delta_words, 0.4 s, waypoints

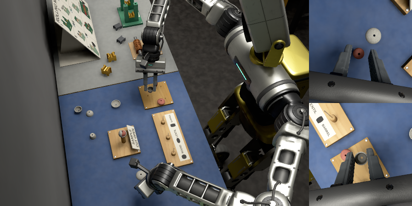R -18 1024 799, -3 90 -43, -100 0 6, 23. L -36 1063 425, -31 91 28, 68 0 73, 31. Base. Camera 1119, 0 82 58, 100 0 0

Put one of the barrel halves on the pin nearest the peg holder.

R right 45 up 6 near 101 tipaway 0 close 2 L right 0 B500500500
